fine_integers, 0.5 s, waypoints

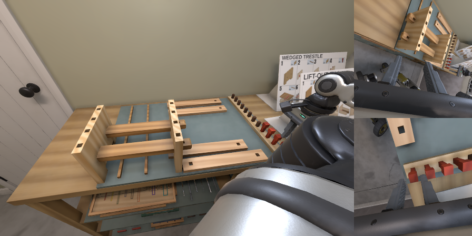R 71 -561 101, 1 1 -100, 83 -56 0, 30. L 435 161 327, 13 -68 -72, -33 -72 62, 44. Base. Camera 103 -56 459, 57 -51 -64, -66 -75 0
7137,-56146,10053,-27637,-14783,-239,2970,43480,16108,32741,23776,-3389,3126,4394,0,0,0

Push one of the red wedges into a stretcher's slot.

6907,-56479,7474,-27626,-14961,-196,2970,43646,16215,32660,23780,-3386,3120,4394,1,-5,-1
